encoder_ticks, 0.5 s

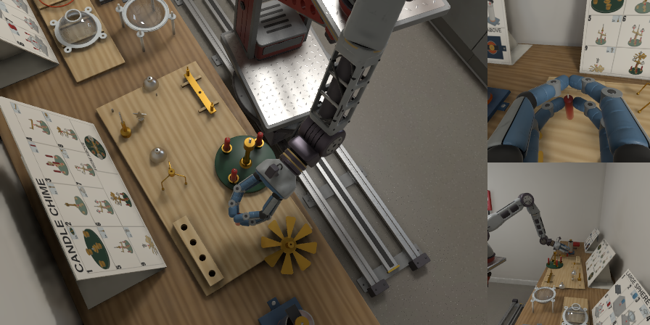R joints 44 48 114 32 -51 80, 665 -566 123, 30 -87 -40, -95 -32 -1, 0, tips 18 -6 146, 18 7 146, -18 13 147, -18 -13 147. Torso joints 496. Base. Camera 928 -747 1143, -34 22 -92, 39 92 7
2553,2598,3342,2414,1468,2963,0,18,-6,146,18,7,146,-18,13,147,-18,-13,147,496,0,0,2048

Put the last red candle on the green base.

2433,2545,3498,2743,1344,2978,1,18,-3,145,18,3,144,-18,7,145,-18,-7,145,496,0,0,2048
